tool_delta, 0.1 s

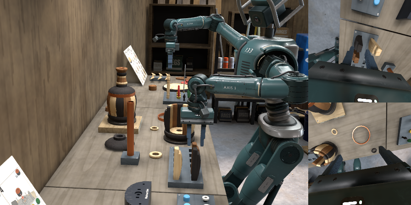R 93 325 1898, 1 100 0, 7 0 100, 110. L 154 471 1162, 0 100 0, -100 0 7, 34. Base. Camera 634, 1 27 96, 100 -2 0

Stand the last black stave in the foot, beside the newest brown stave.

R500500500 L500500510 B500500500
